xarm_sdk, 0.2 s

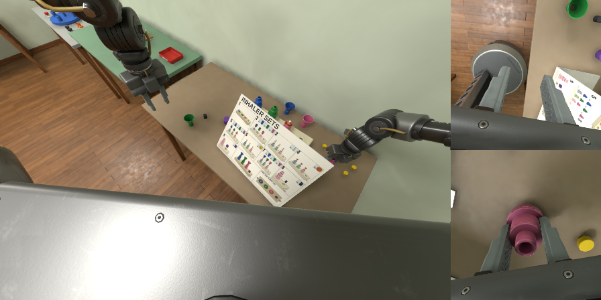R 457 -471 871, 0 0 -100, 0 -100 0, 35. L 470 261 1171, 0 0 -100, 71 -71 0, 40. Camera 115 6 1540, 47 4 -88, 9 -100 0
right.set_servo_cartesian([457.0, -471.1, 871.3, -180.0, 0.1, -0.2])
right.set_gripper_position(269)
left.set_servo_cartesian([470.5, 260.8, 1170.7, 179.9, -0.1, 45.0])
left.set_gripper_position(309)

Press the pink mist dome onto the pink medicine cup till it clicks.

right.set_servo_cartesian([467.7, -456.6, 895.6, -179.9, 0.1, -0.2])
right.set_gripper_position(188)
left.set_servo_cartesian([470.5, 260.8, 1170.7, 179.8, -0.1, 45.1])
